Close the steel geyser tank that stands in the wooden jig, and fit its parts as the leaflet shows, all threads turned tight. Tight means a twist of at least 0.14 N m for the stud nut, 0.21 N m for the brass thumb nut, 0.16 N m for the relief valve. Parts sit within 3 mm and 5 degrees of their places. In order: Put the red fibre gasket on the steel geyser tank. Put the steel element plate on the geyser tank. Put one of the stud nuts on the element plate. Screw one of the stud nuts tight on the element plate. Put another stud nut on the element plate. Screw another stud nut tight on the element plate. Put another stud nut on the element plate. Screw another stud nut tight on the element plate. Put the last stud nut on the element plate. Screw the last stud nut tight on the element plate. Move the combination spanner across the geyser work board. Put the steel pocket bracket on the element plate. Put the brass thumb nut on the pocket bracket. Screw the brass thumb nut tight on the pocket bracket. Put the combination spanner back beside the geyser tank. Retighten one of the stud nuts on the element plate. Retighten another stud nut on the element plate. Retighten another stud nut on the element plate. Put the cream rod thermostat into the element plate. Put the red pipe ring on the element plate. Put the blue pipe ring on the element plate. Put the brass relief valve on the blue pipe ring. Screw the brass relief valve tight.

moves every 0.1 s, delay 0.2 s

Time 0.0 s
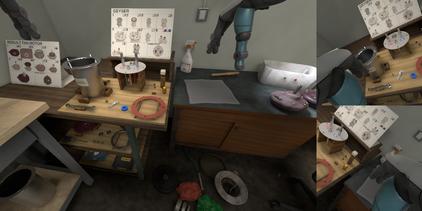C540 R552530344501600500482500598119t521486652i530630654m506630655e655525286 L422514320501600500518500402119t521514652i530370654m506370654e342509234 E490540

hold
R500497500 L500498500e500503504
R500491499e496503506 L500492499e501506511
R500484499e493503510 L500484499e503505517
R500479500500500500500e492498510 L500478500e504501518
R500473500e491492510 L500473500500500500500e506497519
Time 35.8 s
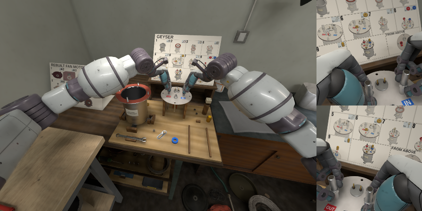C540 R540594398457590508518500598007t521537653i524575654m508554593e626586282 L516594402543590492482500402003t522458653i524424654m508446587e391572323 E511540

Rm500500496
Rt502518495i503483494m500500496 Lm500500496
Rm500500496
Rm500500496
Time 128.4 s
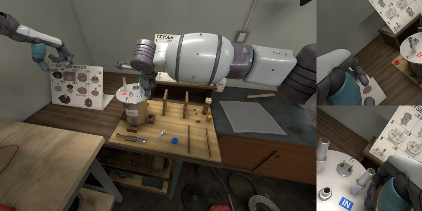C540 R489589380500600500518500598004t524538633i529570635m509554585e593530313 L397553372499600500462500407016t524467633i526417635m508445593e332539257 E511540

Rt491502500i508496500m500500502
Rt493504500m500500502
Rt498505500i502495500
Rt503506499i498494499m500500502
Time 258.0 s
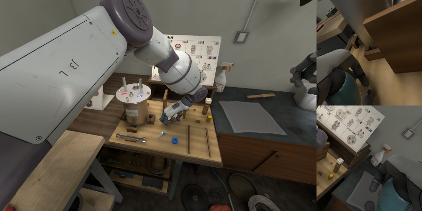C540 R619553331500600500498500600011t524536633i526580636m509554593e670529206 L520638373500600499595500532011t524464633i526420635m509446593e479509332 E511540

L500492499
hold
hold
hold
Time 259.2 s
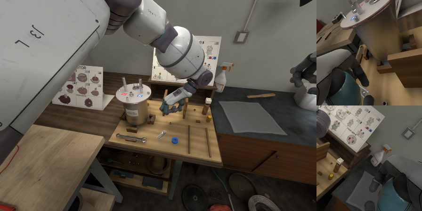C540 R619553331500600500498500600011t524536633i526580636m509554593e670529206 L520616372500600500595500532011t524464633i526420635m509446593e474494328 E511540

L500488500e495497500
hold
L500501500
hold
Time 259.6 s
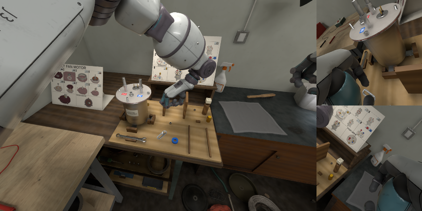C540 R619553331500600500498500600011t524536633i526580636m509554593e670529206 L520606372500600500595500532011t524464633i526420635m509446593e470490328 E511540

hold
Lt501503505i499495507
Lt500515516i496480517
Lt502535520i496463518
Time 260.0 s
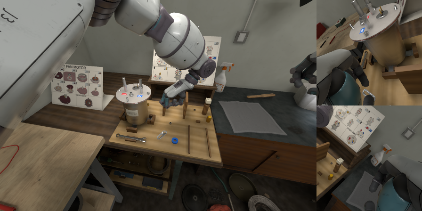C540 R619553331500600500498500600011t524536633i526580636m509554593e670529206 L520606372500600499595500532012t524464634i525418637m509446593e470490328 E511540

Lt499538513i498464509
Lt498528503i500475499
Lt496516498
Lt498509498
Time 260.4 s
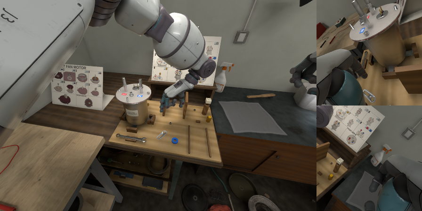C540 R619553331500600500498500600011t524536633i526580636m509554593e670529206 L520606372500600499595500532070t524502654i521378655m509446593e470490328 E511540

hold
hold
Lt500494501i500509502
Lt500490501i500512502
Li500510501
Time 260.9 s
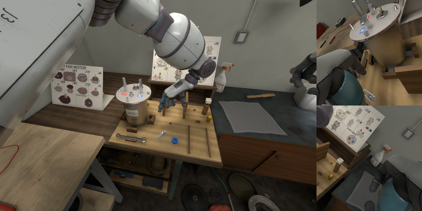C540 R619553331500600500498500600011t524536633i526580636m509554593e670529206 L520606372500600499595500532082t522512652i522373653m509446593e470490328 E511540

Lt500494500i500507500
Lt499494500i499506500
Lt499494500i499506500
Lt500494500i500506500
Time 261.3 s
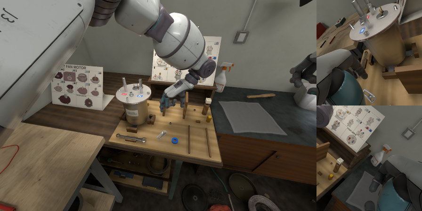C540 R619553331500600500498500600011t524536633i526580636m509554593e670529206 L520606372500600499595500532065t522501653i521386654m509446593e470490328 E511540

Lt500494500i500506500
Lt500494500i500506500
Lt500494500i500506500
Lt500495500i500506500
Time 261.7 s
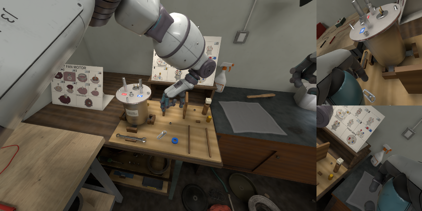C540 R619553331500600500498500600011t524536633i526580636m509554593e670529206 L520606372500600499595500532055t521494653i521393654m509446593e470490328 E511540

Lt500495500i500506500
Lt500495500i500505500
Lt500495500i500505500
Lt500495500i500505500
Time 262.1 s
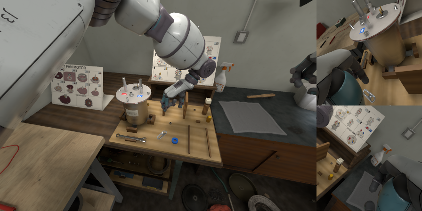C540 R619553331500600500498500600011t524536633i526580636m509554593e670529206 L520606372500600499595500532043t521487653i521402654m509446593e470490328 E511540

Lt500496500i501505500
Lt500496500i501505500
Lt500496500i501504500
Lt500496500i500504500
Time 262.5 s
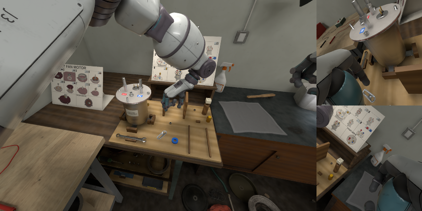C540 R619553331500600500498500600011t524536633i526580636m509554593e670529206 L520606372500600499595500532036t521482653i522407654m509446593e470490328 E511540

Lt500496500i500504500
Lt500496500i500504500
Lt500496500i500504500
Lt500496500i500504500
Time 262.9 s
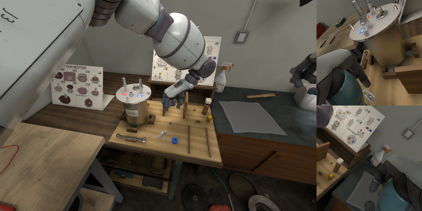C540 R619553331500600500498500600011t524536633i526580636m509554593e670529206 L520606372500600499595500532029t521478653i522412654m509446593e470490328 E511540

Lt500496500i500504500
Lt500496500i500504500
Lt500496500i500504500
Lt500496500i501504500
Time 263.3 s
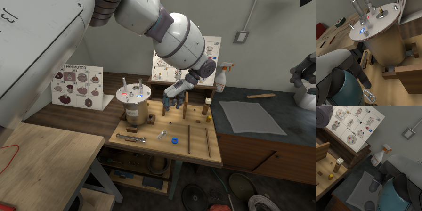C540 R619553331500600500498500600011t524536633i526580636m509554593e670529206 L520606372500600499595500532022t521473653i523417655m509446593e470490328 E511540

Lt500496500i501504500
Lt500496500i501504500
Lt500496500i500504500
Lt500496500i500504500
